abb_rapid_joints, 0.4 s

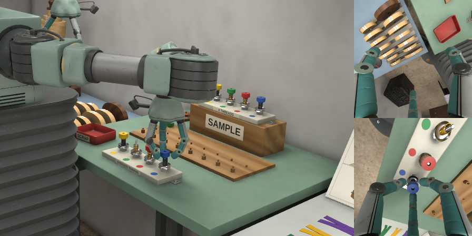R joints 93 69 -98 134 -125 103 -145, 346 -310 69, 0 0 -100, 100 -4 0, 34, tips 0 -25 147, 22 12 147, -21 13 146. L joints 121 51 -95 120 -104 119 -60, 382 231 260, 0 0 -100, 0 -100 0, 142, tips 0 82 147, 71 -41 147, -71 -41 147. Torso joints 301. Base. Camera -494 -1268 559, 64 70 -30, 75 -66 4
T_ROB_R: MoveAbsJ [93.4,69.0,-98.5,134.0,-125.2,103.2,-145.1], vmax, fine, tool0;
T_ROB_R: g_MoveTo 33.8;
T_ROB_R: Set_thumb [0.0,-24.9,146.7];
T_ROB_R: Set_index [21.7,12.1,146.9];
T_ROB_R: Set_middle [-21.5,12.6,146.3];
T_ROB_L: MoveAbsJ [121.0,50.7,-95.3,120.4,-103.8,118.6,-59.8], vmax, fine, tool0;
T_ROB_L: g_MoveTo 142.1;
T_ROB_L: Set_thumb [0.0,82.0,146.6];
T_ROB_L: Set_index [71.1,-41.0,146.5];
T_ROB_L: Set_middle [-71.1,-41.0,146.5];
Set_torso [301.2];
Set_base [0.0,0.0,0.0];

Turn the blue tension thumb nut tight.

T_ROB_R: MoveAbsJ [95.4,68.8,-100.9,134.0,-124.5,101.8,-165.3], vmax, fine, tool0;
T_ROB_R: g_MoveTo 34.2;
T_ROB_R: Set_thumb [0.0,-25.2,146.4];
T_ROB_R: Set_index [22.3,12.8,146.5];
T_ROB_R: Set_middle [-21.7,12.2,146.3];
